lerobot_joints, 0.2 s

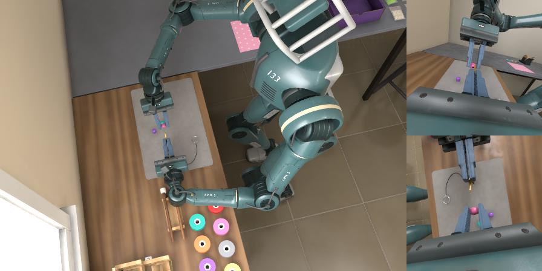R joints 73 29 -80 90 -89 70 -36, 484 -22 96, -2 44 -90, 100 5 0, 19. L joints 27 21 -23 75 -65 77 -85, 485 53 102, -2 -100 -3, -100 2 0, 3. Torso joints 365. Base. Camera 442 662 1444, -6 -41 -91, -97 24 -4
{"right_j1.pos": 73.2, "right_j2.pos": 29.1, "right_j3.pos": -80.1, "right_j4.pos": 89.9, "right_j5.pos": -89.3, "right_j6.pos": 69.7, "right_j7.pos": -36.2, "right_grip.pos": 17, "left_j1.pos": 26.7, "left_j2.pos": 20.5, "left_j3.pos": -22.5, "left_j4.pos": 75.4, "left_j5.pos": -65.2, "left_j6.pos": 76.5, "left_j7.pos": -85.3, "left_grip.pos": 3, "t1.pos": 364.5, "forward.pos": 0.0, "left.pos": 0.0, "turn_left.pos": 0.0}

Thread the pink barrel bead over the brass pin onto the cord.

{"right_j1.pos": 79.8, "right_j2.pos": 25.2, "right_j3.pos": -82.3, "right_j4.pos": 90.0, "right_j5.pos": -91.3, "right_j6.pos": 77.7, "right_j7.pos": -27.2, "right_grip.pos": 0, "left_j1.pos": 26.7, "left_j2.pos": 20.5, "left_j3.pos": -22.5, "left_j4.pos": 75.5, "left_j5.pos": -65.3, "left_j6.pos": 76.5, "left_j7.pos": -85.3, "left_grip.pos": 0, "t1.pos": 364.5, "forward.pos": 0.0, "left.pos": 0.0, "turn_left.pos": 0.0}
